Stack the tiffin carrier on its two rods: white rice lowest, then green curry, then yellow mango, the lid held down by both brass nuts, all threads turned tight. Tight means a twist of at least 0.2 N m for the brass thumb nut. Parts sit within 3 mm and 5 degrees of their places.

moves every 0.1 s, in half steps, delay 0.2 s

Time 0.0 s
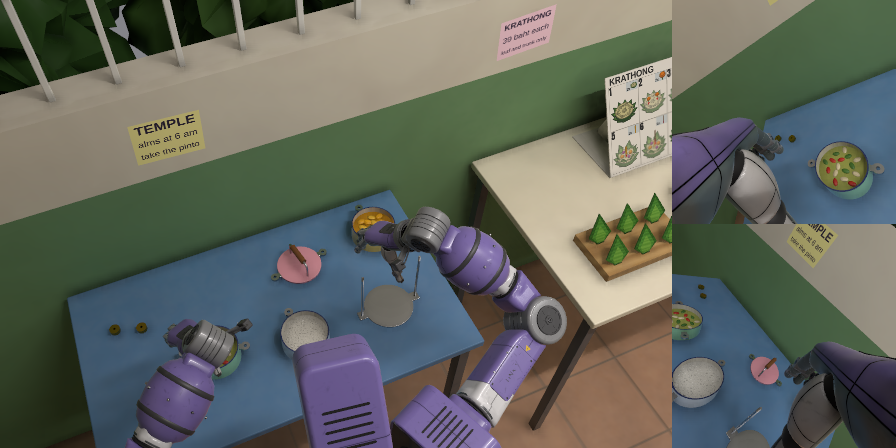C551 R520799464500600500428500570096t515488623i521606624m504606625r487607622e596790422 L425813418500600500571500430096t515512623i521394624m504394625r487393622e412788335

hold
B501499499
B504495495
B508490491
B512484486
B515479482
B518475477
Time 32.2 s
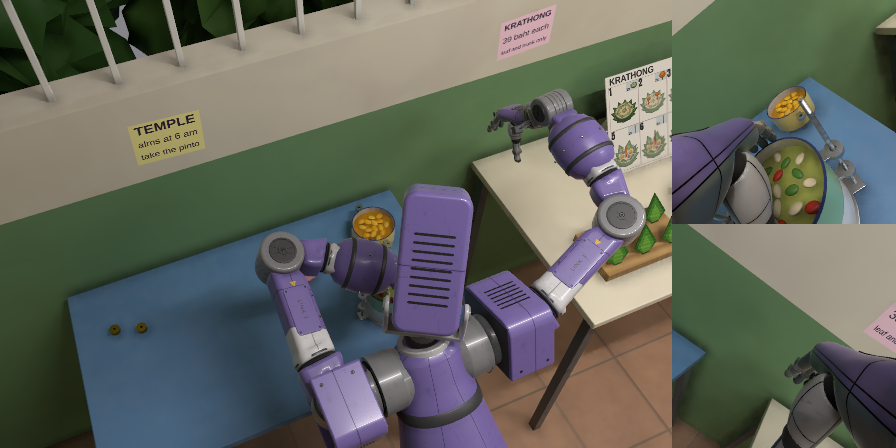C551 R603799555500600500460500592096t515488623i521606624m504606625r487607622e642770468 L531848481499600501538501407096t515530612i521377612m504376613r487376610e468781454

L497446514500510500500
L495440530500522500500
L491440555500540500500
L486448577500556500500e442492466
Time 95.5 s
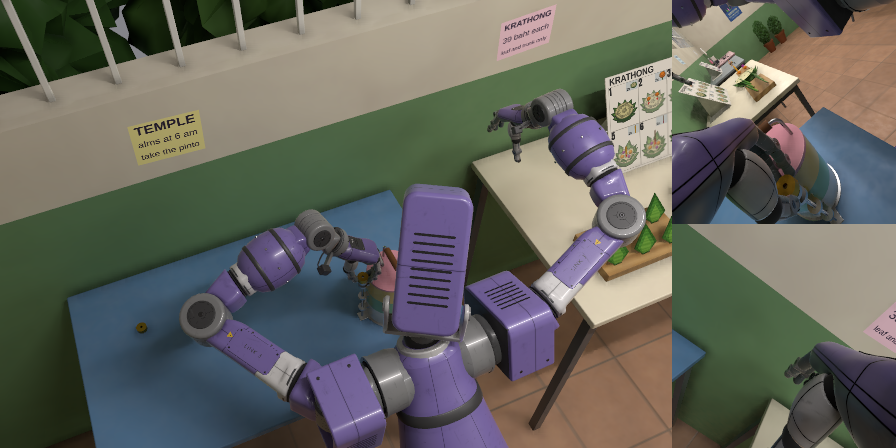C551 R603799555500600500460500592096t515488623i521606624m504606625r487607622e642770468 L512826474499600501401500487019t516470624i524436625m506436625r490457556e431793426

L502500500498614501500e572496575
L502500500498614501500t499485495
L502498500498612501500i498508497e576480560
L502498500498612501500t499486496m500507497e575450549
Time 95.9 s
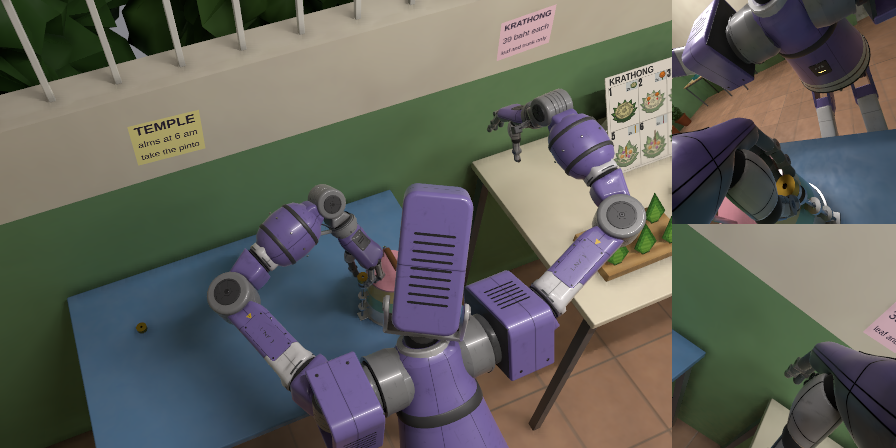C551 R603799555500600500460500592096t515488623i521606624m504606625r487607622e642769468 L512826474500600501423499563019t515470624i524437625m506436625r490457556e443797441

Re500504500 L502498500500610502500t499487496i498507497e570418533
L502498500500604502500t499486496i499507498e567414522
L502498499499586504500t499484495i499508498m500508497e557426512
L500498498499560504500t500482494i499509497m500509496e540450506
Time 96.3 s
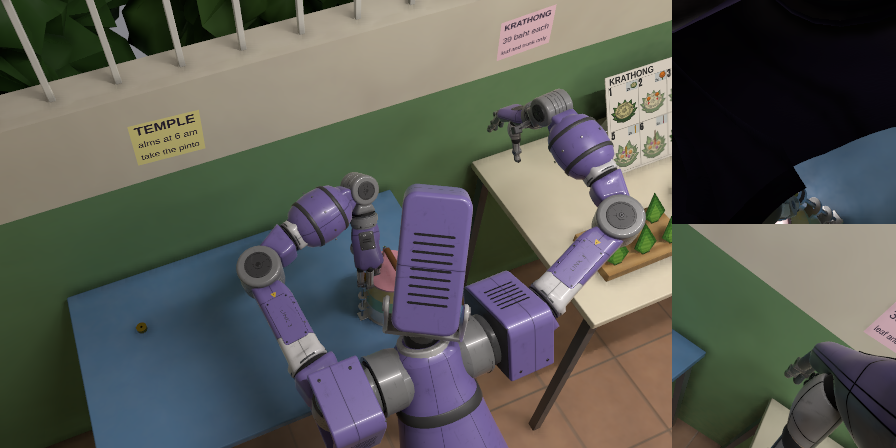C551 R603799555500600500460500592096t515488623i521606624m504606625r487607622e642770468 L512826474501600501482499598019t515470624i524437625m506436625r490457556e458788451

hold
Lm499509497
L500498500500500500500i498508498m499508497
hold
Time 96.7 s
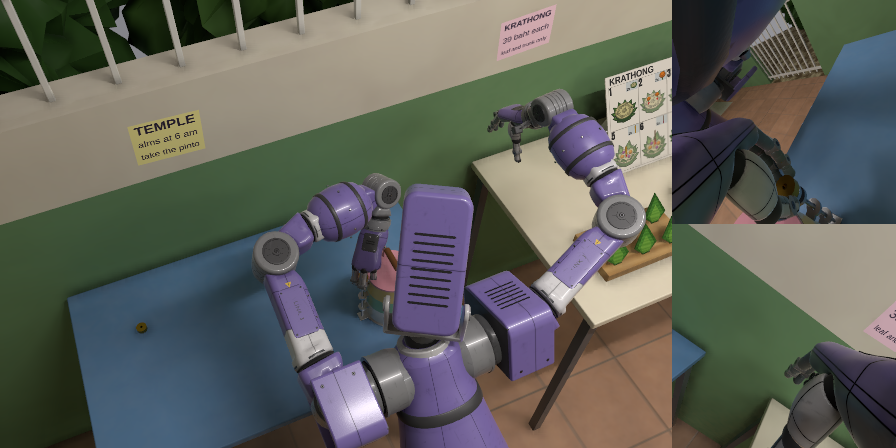C551 R603799555500600500460500592096t515488623i521606624m504606625r487607622e642770468 L512826474500600500525500597019t515471624i524438625m507437625r490457556e466778452

Lt500483495
L500498498500498500500t500492498i499504499m500504499e502490499
L500498498500496500500t500501500i500500499m501500500e501486496
L502498500500492500500i500499500m500499500e501482494
L502498500500488500500t500501500i500498500m500498500e499484494
L500496500500476500500t500501500i500498500m500498500
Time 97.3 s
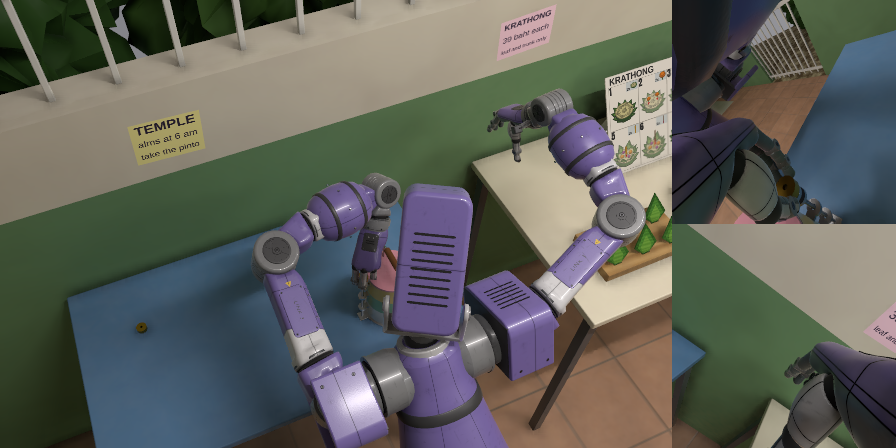C551 R603799555500600500460500592096t515488623i521606624m504606625r487607622e642770468 L512826474500600500524500597021t515472624i524437625m506436625r490457556e466777452

L500496500500462500500t500503500i500497500m500497500
L500498500500442500500t500504500i500497500m500497500
L500500500500422500500t500502500m500497500r500500501
L498500500500406498500i500498500r500501505e441496463
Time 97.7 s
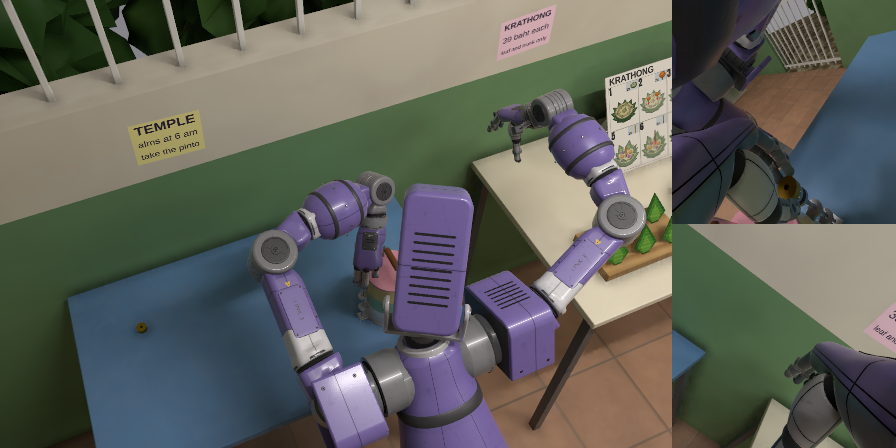C551 R603799555500600500460500592096t515488623i521606624m504606625r487607622e642770468 L512826474499600500507500600025t514474624i524434625m506433625r490457556e464775451

L498500500500396498500t501500500i500498500r500503506e429500452
L498498500500392498500m500499500r500502507e419516443
L500500500500388498500r500501505
L498500500500386500500t500501500r500500504
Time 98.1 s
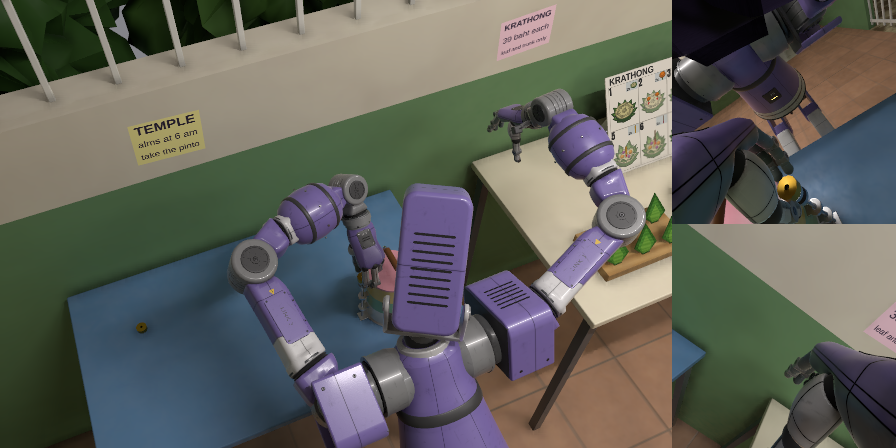C551 R603799555500600500460500592096t515488623i521606624m504606625r487607622e642770468 L512826474499600500446499584031t515476624i524431625m506431625r490459560e453775444

L500498500500386500500e435492420
L500500498500390498500
L500500500502390499500e461474425
L500498500502400499500
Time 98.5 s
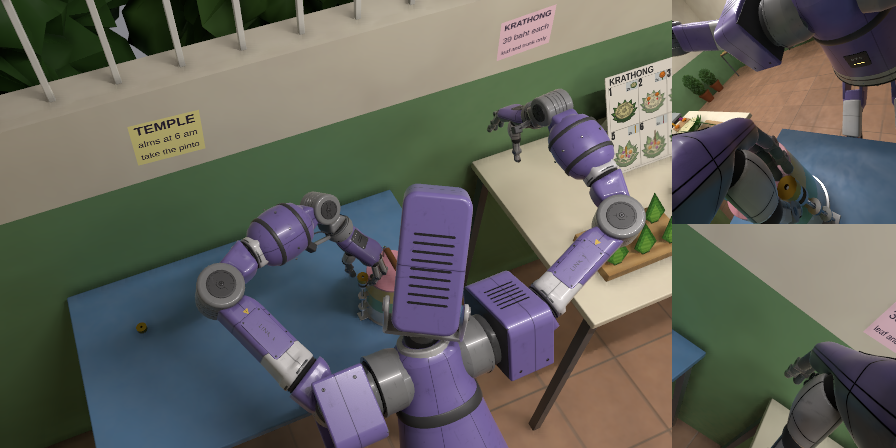C551 R603799555500600500460500592096t515488623i521606624m504606625r487607622e642770468 L512826474498600500402499520032t515477624i524430625m506430625r490460566e439775430

L502498499502406499500
L500500498502412499500
L500500498500416498500e528432470
L500500498500422500500e522462493
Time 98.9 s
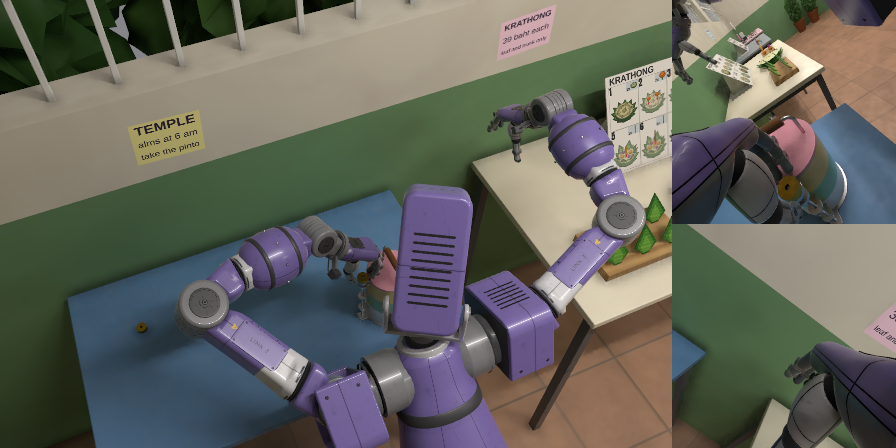C551 R603799555500600500460500592096t515488623i521606624m504606625r487607622e642770468 L512826474499600500414499449032t515477624i524430625m506430625r490460566e434767416

L500500500500420500500e517490516
L500500502502412500500e519506542
L500500502502398500500e531514569
L501498502502390500500e547524594
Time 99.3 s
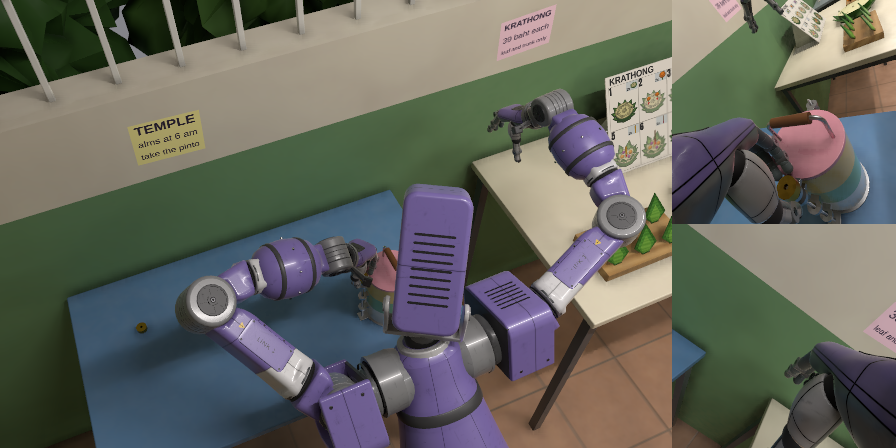C551 R603799555500600500460500592096t515488623i521606624m504606625r487607622e642770468 L512826473500600499456499410032t515477624i524430625m506430625r490460566e439758414

L502500500500388500500e563532606
L502502500500388500500
L502502499498388501500
L500502498498388501500
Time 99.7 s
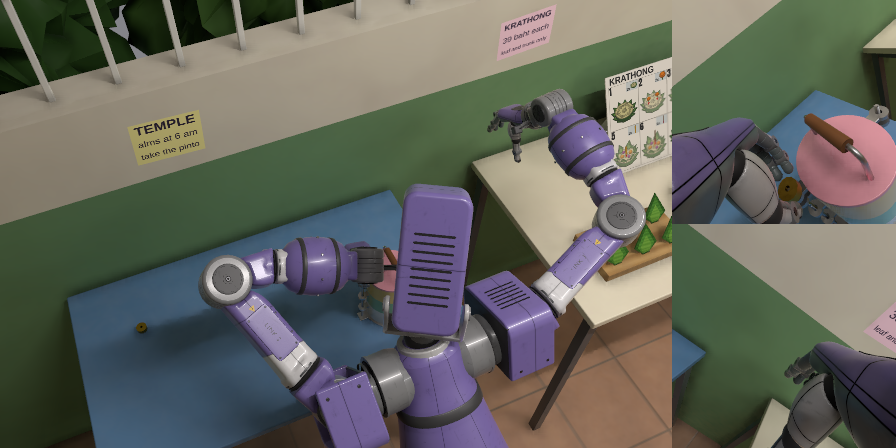C551 R603799555500600500460500592096t515488623i521606624m504606625r487607622e642770468 L512825474501600500530500405032t515477624i524430625m506430625r490460566e447763431

L500502498498388501500e589478540
L500502500497400503500
L500502498500418502500
L500502498500452502500
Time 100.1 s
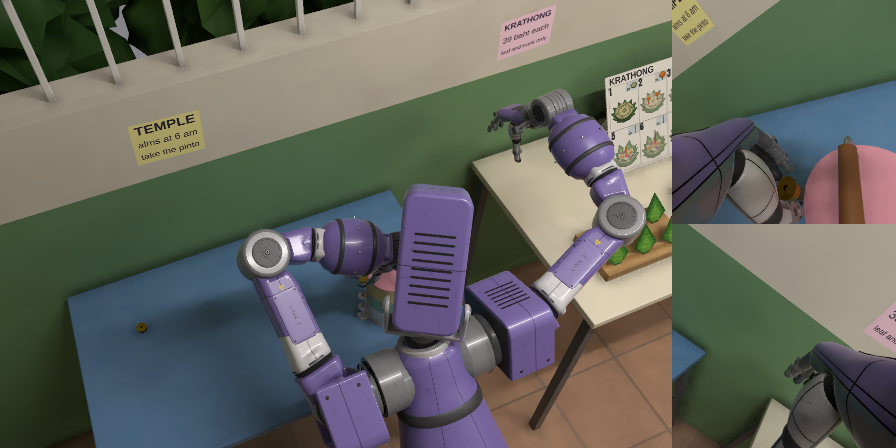C551 R603799555500600500460500592096t515488623i521606624m504606625r487607622e642770468 L512826474501600500589499454032t515477624i524430625m506430625r490460566e464759442

hold
hold
hold
L500500500500504500500t500495500i500505500m500505500
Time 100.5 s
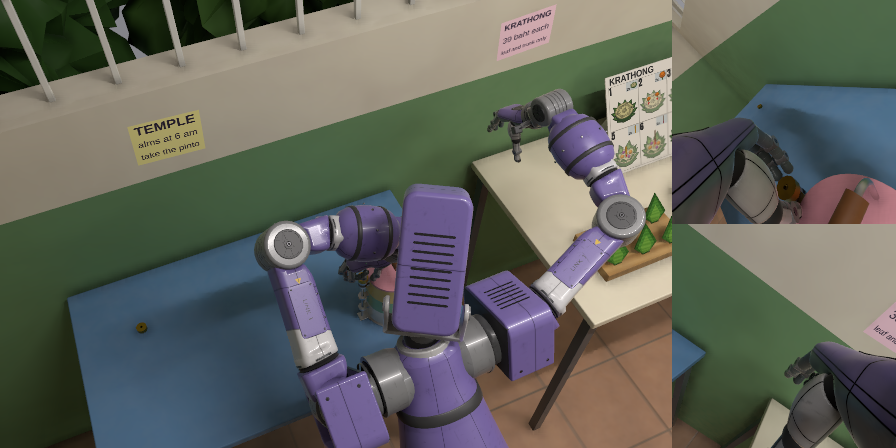C551 R603799555500600500460500592096t515488623i521606624m504606625r487607622e642770468 L512826474499600500600501492032t515477624i524430625m506430625r490460566e472759446

L500500500500506498500
L500500500500512498500i500505500m500505500
L500500500500520500500t500496500i500504500m500504500
L500500500500532502500t500495499i499502499m500503499
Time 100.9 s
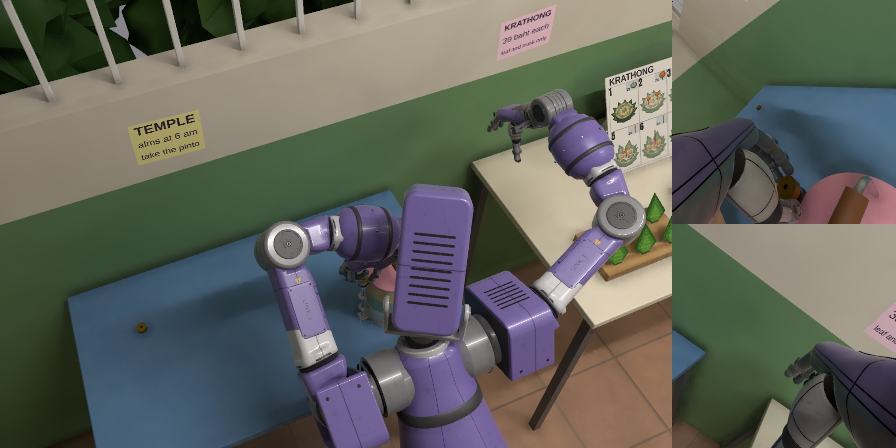C551 R603799555500600500460500592096t515488623i521606624m504606625r487607622e642770468 L512826474500600500599500490025t515474624i524434625m506433625r490460566e471759445

L500500500500546500500t502481494i498508497m500508496r500500498e479496487
L500502500500566500500t503470488i498514495m499513493r500500497
L500500500500584500500m499513494r500500497
L498500500500598500500t502472489i498514496m499514495r500500497e425514461
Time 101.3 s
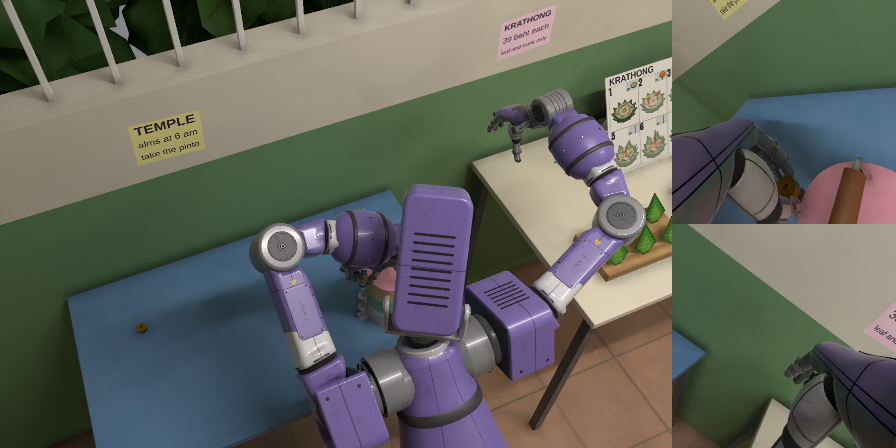C551 R603799555500600500460500592096t515488623i521606624m504606625r487607622e642770468 L512826474500600500595500468020t516471624i523436625m506436625r490460565e468759444

L500500500500608500500m500513495r500500497e403540458
L500500500500610500500t501474490i498513496m500512495r500500497
L500500502499612498500t500478492i498511496m501510496r500500497
L500500500498612500500t500481494i499509497m501508497r500499497
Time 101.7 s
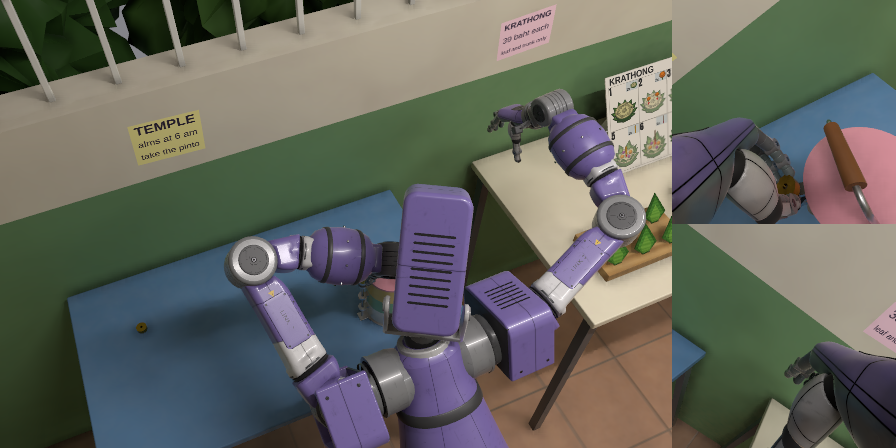C551 R603799555500600500460500592096t515488623i521606624m504606625r487607622e642770468 L512826473499600500554500416018t516470624i524437625m505437625r490460561e454762437

L500500500500610500500t499484495i499508498m501507497
L500502500500608498500t499486495i499507498m500506497r500499498
L500502500500604498500t500488497i499505499m500506498r500499499
L500500502500602500500r500499499
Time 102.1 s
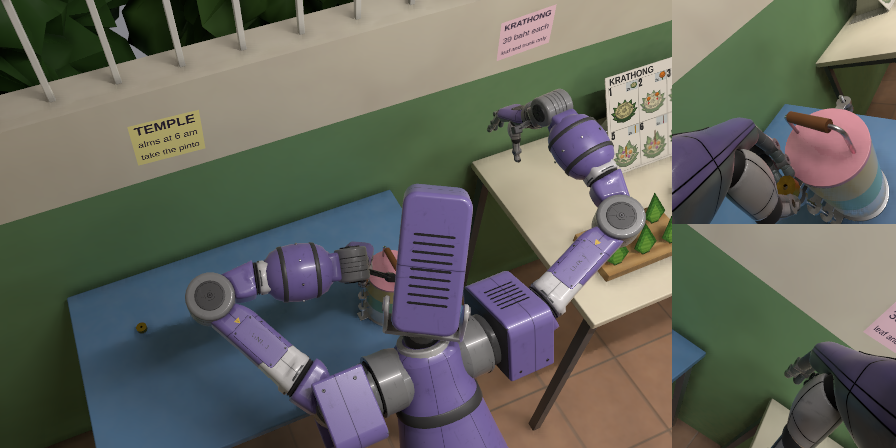C551 R603799555500600500460500592096t515488623i521606624m504606625r487607622e642770468 L512826473499600499478499403019t515470624i524437625m506437625r490459558e435776425

L500500502500604500500t500485496i499507498m500507498r500499499e495558513
L500502502500604500500t501484495m500507497r500499499
L500502500500610500500t500485495i499506498
L502502500500610500500t500486496m500506498
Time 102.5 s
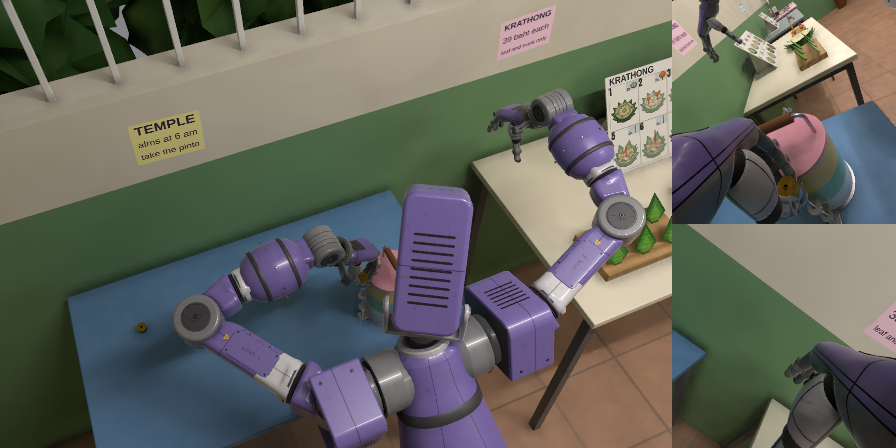C551 R603799555500600500460500592096t515488623i521606624m504606625r487607622e642770468 L512826474499600500418499443019t515471624i524437625m506437625r490458556e430788421

L502502500500614500500
L502502500500616502500t500485496e564516577
L502502500500616502500t499484495e574496578
L502502500499612504500
